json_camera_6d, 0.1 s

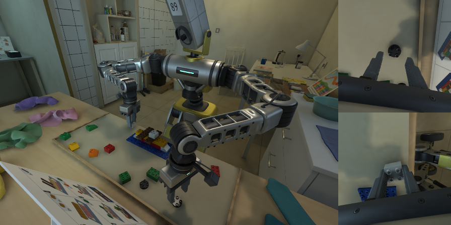R -199 55 815, -5 87 49, 38 -43 82, 30. L 26 242 460, -5 87 49, -77 28 -57, 45. Base. Camera 493, 5 -87 -49
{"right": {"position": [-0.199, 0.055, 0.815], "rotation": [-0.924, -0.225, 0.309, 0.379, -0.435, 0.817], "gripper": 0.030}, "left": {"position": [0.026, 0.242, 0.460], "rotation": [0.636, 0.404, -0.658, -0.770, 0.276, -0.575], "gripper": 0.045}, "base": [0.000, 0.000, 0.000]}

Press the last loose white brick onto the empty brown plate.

{"right": {"position": [-0.187, 0.044, 0.795], "rotation": [-0.917, -0.232, 0.324, 0.395, -0.432, 0.811], "gripper": 0.000}, "left": {"position": [0.026, 0.241, 0.460], "rotation": [0.636, 0.404, -0.658, -0.770, 0.276, -0.575], "gripper": 0.045}, "base": [0.000, 0.000, 0.000]}
